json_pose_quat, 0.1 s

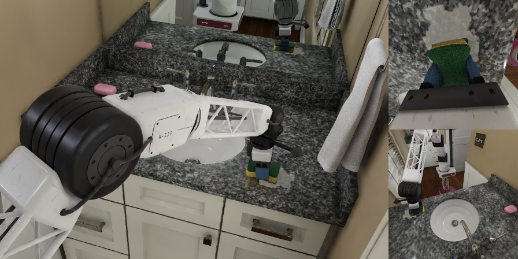R 984 -462 932, 1 -18 -98, -100 0 -1, 48. Camera 107 -446 1730, 77 19 -62, 28 -96 5
{"arm": {"position": [0.984, -0.462, 0.932], "rotation": [0.061, 0.703, -0.705, 0.068], "gripper": 0.048}}

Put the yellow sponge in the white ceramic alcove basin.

{"arm": {"position": [0.948, -0.482, 0.930], "rotation": [0.061, 0.704, -0.705, 0.064], "gripper": 0.045}}
